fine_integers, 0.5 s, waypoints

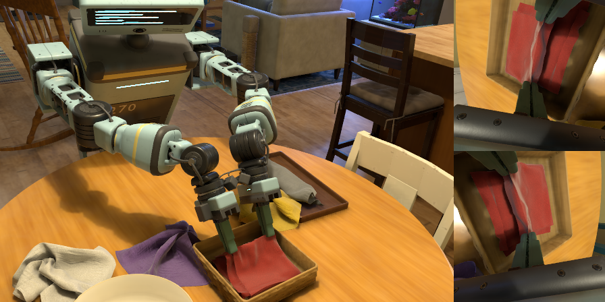R 797 -39 63, 57 9 -82, 82 5 57, 2. L 786 71 62, 57 -2 -82, -82 -5 -57, 2. Base. Camera 1450 -469 717, -75 47 -47, 51 86 5
79652,-3920,6334,18208,19734,6704,177,78618,7073,6209,-19312,18420,-6263,172,0,0,0

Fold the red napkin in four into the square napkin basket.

79364,-3941,5853,18383,19908,6464,287,78332,6991,5709,-19505,18586,-6047,232,1,-16,-1
